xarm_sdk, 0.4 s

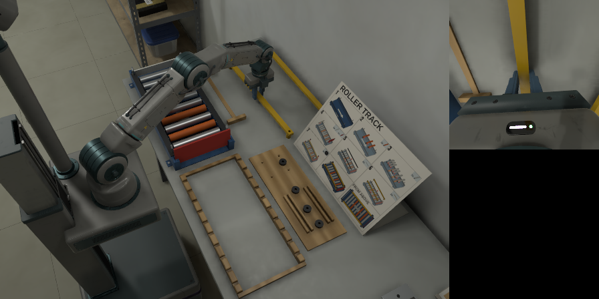R 713 220 827, 0 0 -100, 100 7 0, 21. Base. Camera 110 -785 1967, 25 56 -79, 91 -41 0
arm.set_servo_cartesian([713.2, 220.0, 826.5, 180.0, 0.1, 94.0])
arm.set_gripper_position(159)
base.move(0.0, 0.0, 0.0)

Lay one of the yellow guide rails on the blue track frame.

arm.set_servo_cartesian([713.4, 219.7, 874.2, 180.1, 0.0, 94.0])
arm.set_gripper_position(73)
